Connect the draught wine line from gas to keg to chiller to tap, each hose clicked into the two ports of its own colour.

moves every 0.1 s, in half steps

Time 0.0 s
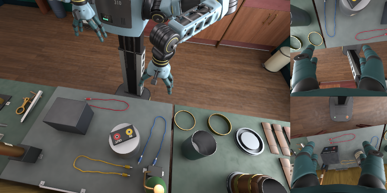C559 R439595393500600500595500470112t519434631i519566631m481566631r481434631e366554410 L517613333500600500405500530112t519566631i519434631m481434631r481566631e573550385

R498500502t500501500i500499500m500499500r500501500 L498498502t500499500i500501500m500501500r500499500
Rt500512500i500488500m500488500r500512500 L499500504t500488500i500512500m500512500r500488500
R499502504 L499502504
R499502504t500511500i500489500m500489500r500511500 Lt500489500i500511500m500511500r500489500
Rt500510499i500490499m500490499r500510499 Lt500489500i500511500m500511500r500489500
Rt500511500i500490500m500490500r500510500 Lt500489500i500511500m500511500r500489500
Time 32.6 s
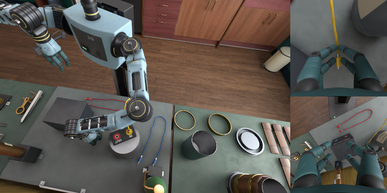C559 R403618364500600500585500447034t519475631i519525631m481525631r481475631e336576399 L439695298518598511552500415001t518506632i519489632m481487630r481512630e501618305

hold
L501498504
L501494504
L506462499502496502500
L511420494505490505500
L520384486505484507500
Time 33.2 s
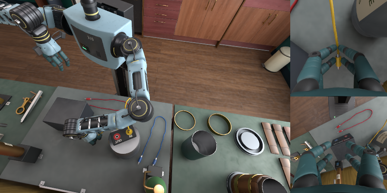C559 R402618364500600500585500447034t519475631i519525631m481525631r481475631e336576399 L439690298517598512554501416001t518506632i519489632m481487630r481512630e503616305

L525368483508482509500
L531362480508482509500
L533360478508482511500
L536360475508480511500
L539360477508480511500e545454512
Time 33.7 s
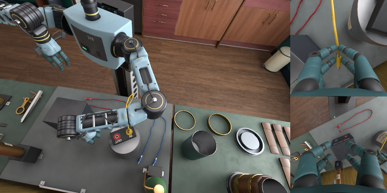C559 R403618364500600500585500447034t519475631i519525631m481525631r481475631e336576399 L445663294508598519564509423001t518506632i519489632m481487630r481512630e514607306

L546362475508480509500e543456515
L555366476508482509500e543456515
L567374476506482509500
L579382478506482509500
L596394479506480511500
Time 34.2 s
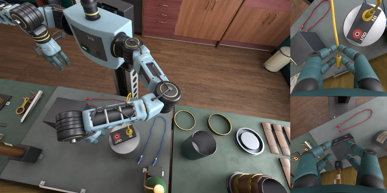C559 R403618364500600500585500447034t519475631i519525631m481525631r481475631e336576399 L456637288498597523572517433001t518506632i519489632m481487630r481512630e524599310

L608408481506480511500
L623428482506480511500
L631448483506482509500
L636478486506482509500
L636508488504482509500
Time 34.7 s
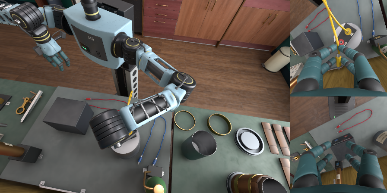C559 R403618364500600500585500447034t519475631i519525631m481525631r481475631e336576399 L480624284487596526579526444001t518506632i519489632m481487630r481512630e538597320

L628542491504482509500
L617570495504480509500
L603594498502480510500
L589608500502480510500
L578618502502482510500
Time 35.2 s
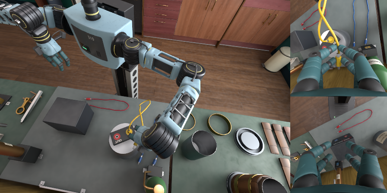C559 R403618364500600500585500447034t519475631i519525631m481525631r481475631e336576399 L502638282476593526583534456001t518506632i519489632m481487630r481512630e550598335

L570624504500482510500e524504542
L562628505500482510500e518504533
L556632506500480512500e512508522
L554632507500480510500
L552634505500480510500
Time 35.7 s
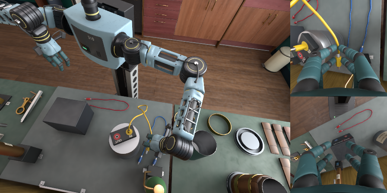C559 R403618364500600500585500447034t519475631i519525631m481525631r481475631e336577399 L514664282465590524585542468001t518506632i519489632m481487630r481512630e553598341

L551634503498480511500
L551634501498480511500
L547626490498480511500
L542616476497482509500
L530584472497486507500
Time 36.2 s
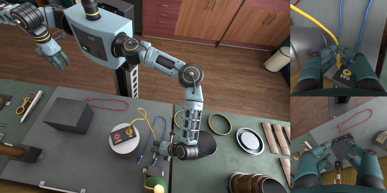C559 R403618364500600500585500447034t519475631i519525631m481525631r481475631e336577399 L524690280454587519584549479001t518506632i519489632m481487630r481512630e550602335

L517548481
hold
hold
hold
hold
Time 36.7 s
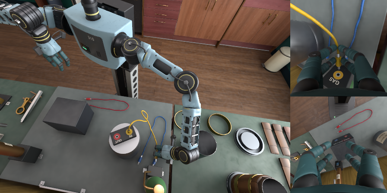C559 R403618364500600500585500447034t519475631i519525631m481525631r481475631e336577399 L526697278452586517584551482001t518506632i519489632m481487630r481512630e547604331

L494496489
L490494477
L489494472
L491496475
L494498479
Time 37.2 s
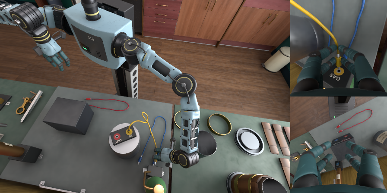C559 R403618364500600500585500447034t519475631i519525631m481525631r481475631e336577399 L525696274452586517584550482001t518505632i519489632m481487630r481512630e544605328

L495498481
L496498487
hold
hold
hold
